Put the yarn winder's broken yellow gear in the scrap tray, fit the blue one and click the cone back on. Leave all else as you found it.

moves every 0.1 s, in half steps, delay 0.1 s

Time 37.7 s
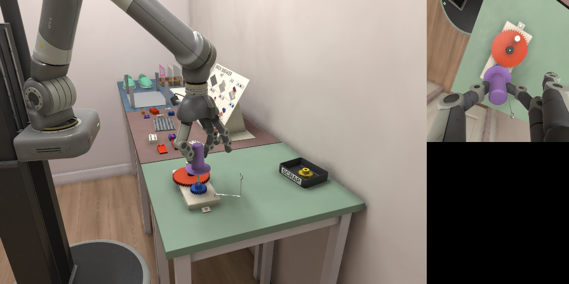C524 R489597444500600500572500569028t500473675i530603673m500524678r470594676e409476471

R500530500
R500536500
R498538500
R500534500
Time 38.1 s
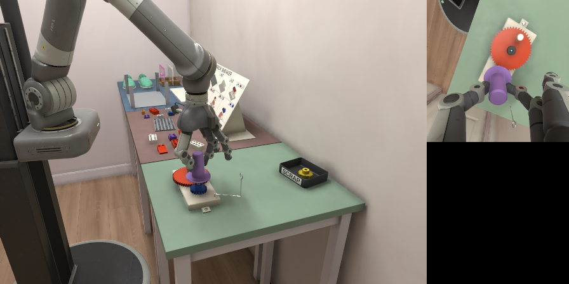C524 R489604444500600500572500569028t500473675i530603673m500524678r470594676e412477470

R500526500
R498522500
R498518500
R498520500
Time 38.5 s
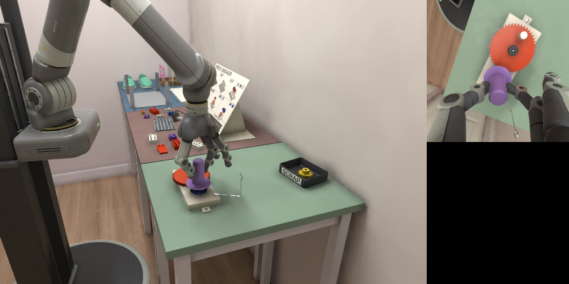C524 R489609444500600500572500569028t500473675i530603673m500524678r470594676e415479469

R500526500
R500532500
R500534500
R500530500
